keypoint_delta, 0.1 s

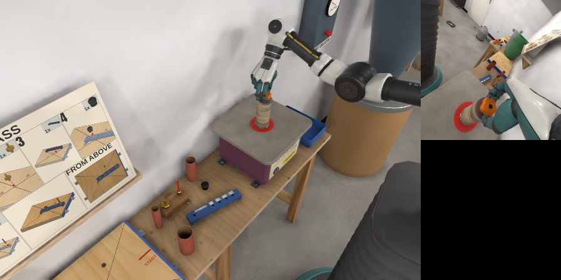R 185 763 973, -1 100 0, -54 -1 -84, 34, tips 14 22 124, 24 71 125, 6 70 126, -10 43 56, -22 42 50. Base. Camera 1099, -2 72 70, 100 2 0

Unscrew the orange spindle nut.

R501500500503500503496500497t500497500i500503500m500503500r500499500l501500500 B500500500
